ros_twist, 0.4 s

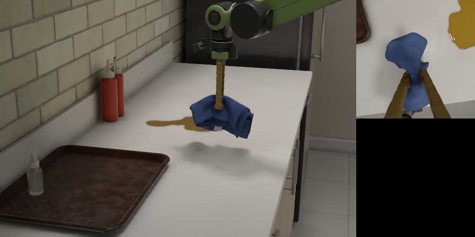R 631 -218 145, 1 1 -100, 4 -100 -1, 13. Camera 300 1436 655, 25 -91 -32, -96 -27 0

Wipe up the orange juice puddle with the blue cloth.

twist: {linear: {x: 0.037, y: -0.228, z: -0.026}, angular: {x: 0.00, y: 0.00, z: 0.00}}
gripper: {position: 0.008}
